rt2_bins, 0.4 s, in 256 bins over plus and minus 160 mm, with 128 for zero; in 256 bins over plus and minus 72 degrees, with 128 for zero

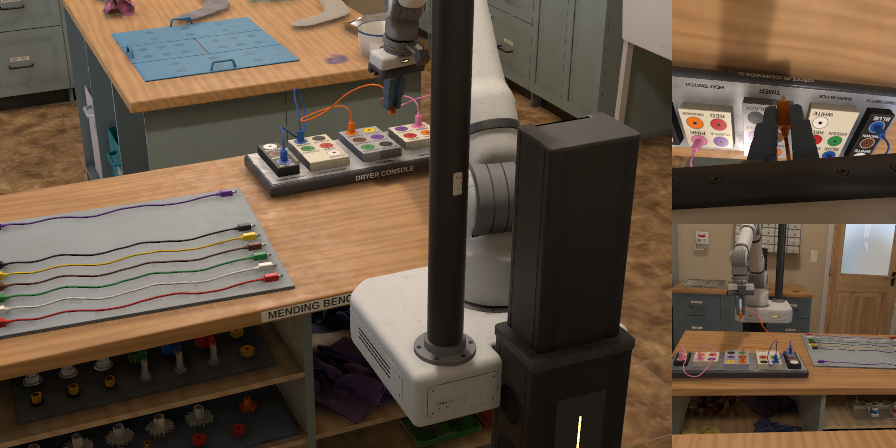R 688 -94 196, 17 5 -98, -22 98 1, 11. Base. Camera -1238 728 937, 85 -30 -44, -35 -94 -2

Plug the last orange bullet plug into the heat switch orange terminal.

0 170 59 121 135 100 137 254 128 128 128
